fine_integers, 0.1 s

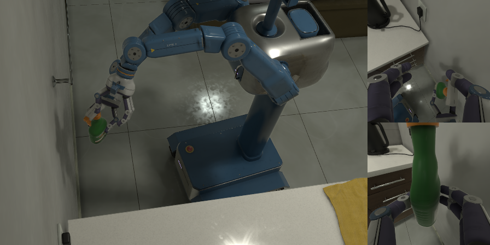R 755 71 74, 58 71 -40, 79 -61 6, 46, tips 0 -36 145, 12 28 147, -12 27 146. L 733 188 305, 44 38 -81, 72 -69 8, 69, tips 0 44 146, 12 -42 147, -12 -43 147. Camera 903 986 1508, -27 -49 -83, -93 34 11
75456,7143,7399,-20643,-10558,-13861,4615,0,-3592,14526,1151,2815,14658,-1152,2651,14625,73258,18843,30504,-25919,-11504,-8740,6909,0,4359,14569,1152,-4241,14670,-1151,-4280,14663

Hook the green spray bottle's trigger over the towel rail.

74575,2144,7702,-21214,-9743,-14516,3153,0,-1544,14033,1151,1133,14167,-1151,1159,14228,71312,21220,31333,-25901,-11504,-8720,7015,0,4404,14568,1151,-4272,14637,-1152,-4289,14653
